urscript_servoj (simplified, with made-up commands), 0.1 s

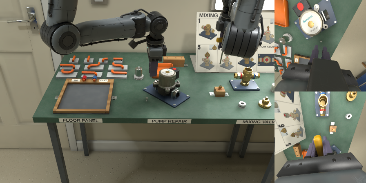R joints -17 -8 15 117 -21 -99 -95, 320 -280 198, 0 0 -100, -99 -17 0, 21. L joints -12 17 -49 111 -21 -90 -13, 192 33 143, 1 2 -100, -100 -8 -1, 16. Torso joints 691. Base. Camera -767 89 701, 83 1 -56, 1 -100 0
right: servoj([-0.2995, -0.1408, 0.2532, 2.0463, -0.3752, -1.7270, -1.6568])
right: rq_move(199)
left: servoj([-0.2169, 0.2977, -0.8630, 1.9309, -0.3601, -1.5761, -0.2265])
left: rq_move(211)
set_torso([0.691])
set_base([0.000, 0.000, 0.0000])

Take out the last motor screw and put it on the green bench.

right: servoj([-0.2986, -0.1420, 0.2544, 2.0464, -0.3752, -1.7280, -1.6585])
right: rq_move(215)
left: servoj([-0.0981, 0.1902, -0.9535, 1.8119, -0.4216, -1.6398, -0.2945])
